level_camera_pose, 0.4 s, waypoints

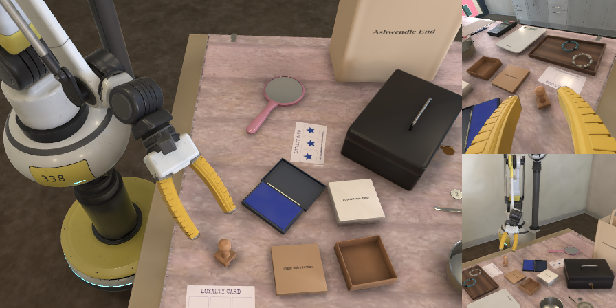R -47 648 338, 50 59 -63, -78 0 -63, 63. Camera 739, -1 79 61, 100 2 0
R488662334550559437422500437063

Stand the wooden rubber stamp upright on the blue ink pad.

R495671326550559437422500437062
